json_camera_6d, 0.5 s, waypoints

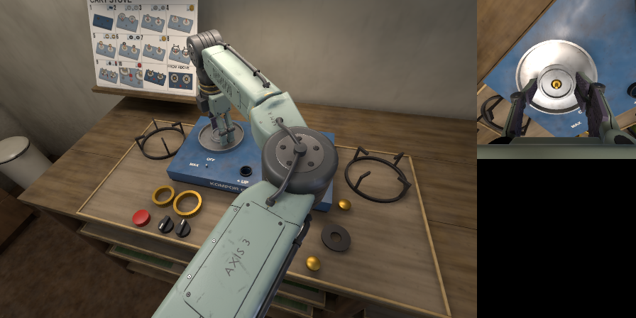R -54 -82 698, 7 67 74, 55 59 -59, 66. Base. Camera 554, -8 -67 -74
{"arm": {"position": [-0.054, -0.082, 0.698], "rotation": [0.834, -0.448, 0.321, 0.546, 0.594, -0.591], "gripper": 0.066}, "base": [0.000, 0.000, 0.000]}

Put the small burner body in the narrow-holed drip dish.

{"arm": {"position": [-0.054, -0.081, 0.699], "rotation": [0.834, -0.449, 0.320, 0.546, 0.595, -0.590], "gripper": 0.078}, "base": [0.000, 0.000, 0.000]}
